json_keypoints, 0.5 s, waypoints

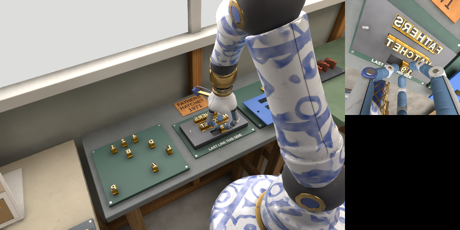R 357 -187 48, -2 -7 -100, -39 -92 7, 25, tips 0 -17 146, 21 11 147, -18 9 146. Base. Camera 89 346 665, 49 -53 -69, -78 -63 -6
{"arm": {"points": [359.4, -178.9, 168.1, 366.1, -166.8, 46.8, 348.8, -208.0, 50.0], "thumb": [0.0, -17.3, 145.6], "index": [21.2, 10.8, 146.9], "middle": [-17.9, 8.8, 146.3]}, "base": [0.0, 0.0, 0.000]}

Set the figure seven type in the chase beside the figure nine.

{"arm": {"points": [376.8, -109.8, 174.5, 371.6, -97.9, 53.1, 391.9, -137.6, 56.6], "thumb": [0.0, -19.9, 146.1], "index": [18.6, 10.2, 146.4], "middle": [-17.9, 9.8, 146.3]}, "base": [-0.4, 0.3, 0.000]}
